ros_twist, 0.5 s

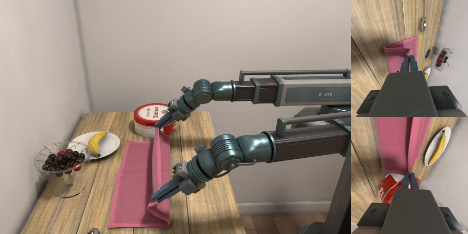R 472 -684 948, 27 -66 -70, 59 -46 66, 4. L 753 -401 947, 38 -60 -70, 54 -47 70, 4. Camera 1157 42 1499, -65 -61 -46, -68 73 0

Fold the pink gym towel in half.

right_twist: {linear: {x: 0.088, y: -0.091, z: -0.031}, angular: {x: 0.17, y: 0.07, z: 0.00}}
right_gripper: {position: 0.000}
left_twist: {linear: {x: 0.073, y: -0.075, z: -0.031}, angular: {x: 0.16, y: 0.09, z: 0.00}}
left_gripper: {position: 0.000}
